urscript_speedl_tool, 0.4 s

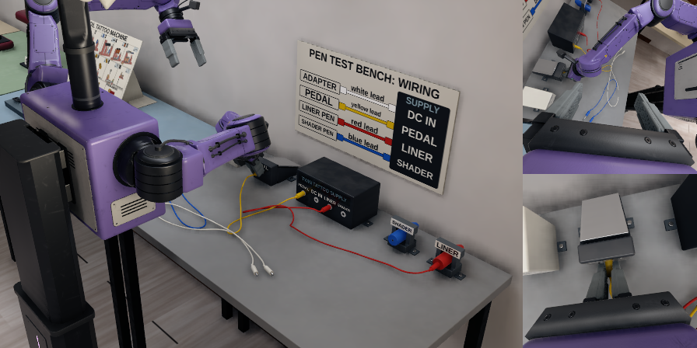R -11 971 1746, 35 87 34, 69 0 -73, 12. L -207 615 1743, 36 74 -57, -65 -23 -72, 94. Base. Camera 1023, 0 49 87, 100 0 0

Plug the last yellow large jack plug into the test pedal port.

speedl(in_tool([-0.023, -0.002, -0.012, 0.00, 0.00, 0.00]), a=5) # right
rq_move(254) # right
speedl(in_tool([0.000, 0.000, 0.000, 0.00, 0.00, 0.00]), a=5) # left
rq_move(0) # left
set_base([0.000, 0.000, 0.000])
